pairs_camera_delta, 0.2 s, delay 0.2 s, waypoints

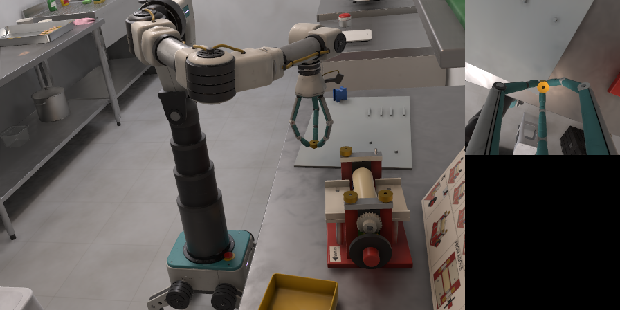R 227 -37 1419, 13 88 45, -31 47 -82, 21, tips 0 -16 199, 16 9 199, -15 9 199. Base. Camera 727, -13 -88 -46

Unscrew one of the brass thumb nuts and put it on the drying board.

position x=-4 y=+31 z=+44 rotation rx=+2.2 ry=+11.6 rz=+6.2 grip=-14 thumb thumb_x=+0 thumb_y=+10 thumb_z=-3 index index_x=-14 index_y=-7 index_z=-5 middle middle_x=+17 middle_y=-9 middle_z=-7 | base forward=+0 left=+1 turn_left=+0.0
